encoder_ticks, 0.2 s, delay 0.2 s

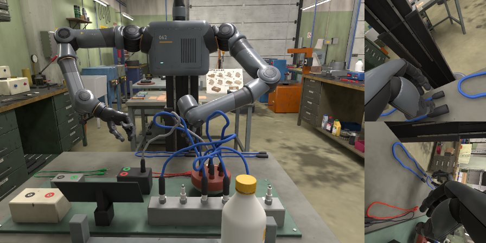R joints 46 89 -98 111 -17 39 -18, 391 -191 145, 53 55 -64, -77 63 -10, 20, tips 17 28 123, 25 65 125, 6 65 124, -13 40 67. L joints 38 42 -77 101 -95 82 77, 232 62 71, -2 7 -100, 97 23 0, 21, tips 17 -28 124, 25 -66 124, 6 -66 124, -13 -40 67. Torso joints 784. Base. Camera 1281 106 473, -96 -8 -28, -8 100 -1
2566,3058,938,3315,1856,2488,1838,20,17,28,123,25,65,125,6,65,124,-13,40,67,2481,2524,1172,3198,964,2982,2920,21,17,-28,124,25,-66,124,6,-66,124,-13,-40,67,784,0,0,2048

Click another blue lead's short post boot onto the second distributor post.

2566,3058,938,3315,1856,2488,1838,20,17,29,123,25,65,124,6,65,124,-13,40,67,2493,2488,1143,3169,936,2991,2870,21,17,-28,124,25,-66,124,6,-65,124,-13,-40,67,784,0,0,2048
